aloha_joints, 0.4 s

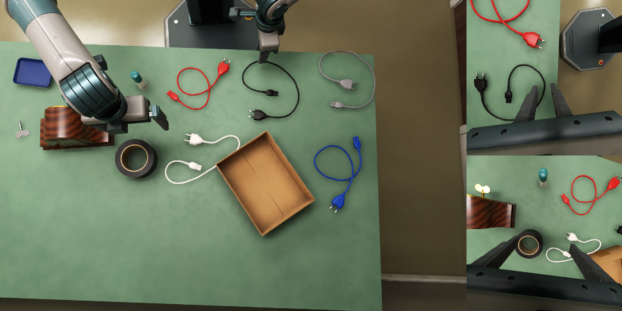R joints 127 19 -117 58 -54 98 -147, 705 -198 174, 0 0 -100, 0 100 0, 128. L joints 142 32 -125 120 -53 70 -21, 470 156 54, 0 0 -100, -100 -2 0, 32. Torso joints 462. Camera 903 27 906, -14 2 -99, 9 100 0
[2.471, 0.558, -2.174, 2.096, -0.927, 1.224, -0.363, 0.25, 2.224, 0.338, -2.049, 1.010, -0.940, 1.717, -2.572, 1.00, 0.462]

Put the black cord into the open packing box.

[2.450, 0.557, -2.184, 2.121, -0.953, 1.190, -0.338, 0.25, 2.225, 0.340, -2.049, 1.015, -0.939, 1.715, -2.569, 1.00, 0.462]
